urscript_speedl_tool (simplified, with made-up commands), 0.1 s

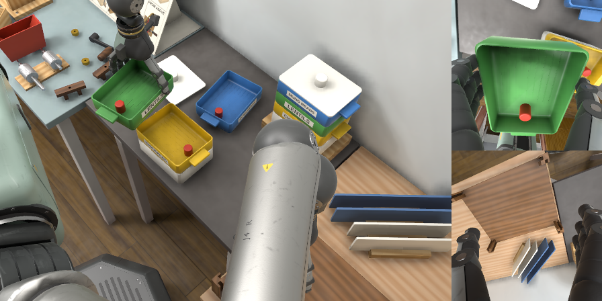R 115 725 275, 0 100 0, -47 0 88, 126, tips 0 -75 145, 23 74 147, 0 74 147, -23 74 147. L -194 818 752, 0 100 -1, 84 0 -55, 124, tips 0 76 144, 23 -65 146, 0 -65 147, -23 -65 146. Base. Camera 1028, 2 84 55, 100 -2 0

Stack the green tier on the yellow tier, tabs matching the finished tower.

right: speedl(in_tool([0.000, 0.000, 0.000, 0.00, 0.00, 0.00]), a=5)
right: rq_move(0)
right: set_thumb([0.000, 0.000, 0.000])
right: set_index([0.000, 0.000, 0.000])
right: set_middle([0.000, 0.000, 0.000])
right: set_ring([0.000, 0.000, 0.000])
left: speedl(in_tool([-0.011, 0.063, 0.013, 0.02, -0.02, 0.71]), a=5)
left: rq_move(35)
left: set_thumb([0.000, 0.000, 0.000])
left: set_index([0.000, 0.000, 0.000])
left: set_middle([0.000, 0.000, 0.000])
left: set_ring([0.000, 0.000, 0.000])
set_base([0.000, 0.000, 0.00])
